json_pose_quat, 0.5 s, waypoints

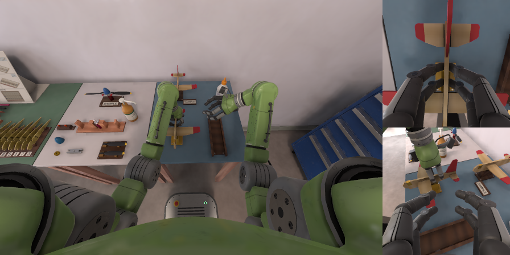R 520 -95 206, 21 74 -64, 96 -28 0, 36, tips 18 -27 147, 18 26 147, -18 26 146, -18 -26 147. L 525 77 97, 11 -2 -99, 0 -100 2, 2, tips 18 9 146, 18 -9 146, -18 -9 146, -18 9 146. Base. Camera 102 -2 716, 53 -1 -85, -2 -100 0
{"right": {"position": [0.520, -0.095, 0.206], "rotation": [0.256, -0.724, -0.545, -0.337], "gripper": 0.036, "thumb": [0.018, -0.027, 0.147], "index": [0.018, 0.026, 0.147], "middle": [-0.018, 0.026, 0.146], "ring": [-0.018, -0.026, 0.147]}, "left": {"position": [0.525, 0.077, 0.097], "rotation": [0.012, 0.998, 0.002, 0.057], "gripper": 0.002, "thumb": [0.018, 0.009, 0.146], "index": [0.018, -0.009, 0.146], "middle": [-0.018, -0.009, 0.146], "ring": [-0.018, 0.009, 0.146]}, "base": [0.000, 0.000, 0.000]}

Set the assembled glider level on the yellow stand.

{"right": {"position": [0.520, -0.095, 0.205], "gripper": 0.037, "ring": [-0.018, -0.027, 0.147]}, "left": {"position": [0.525, 0.076, 0.092], "rotation": [0.012, 0.998, 0.002, 0.058], "gripper": 0.000, "thumb": [0.018, 0.010, 0.146], "index": [0.018, -0.008, 0.146], "middle": [-0.018, -0.008, 0.146], "ring": [-0.018, 0.008, 0.146]}}
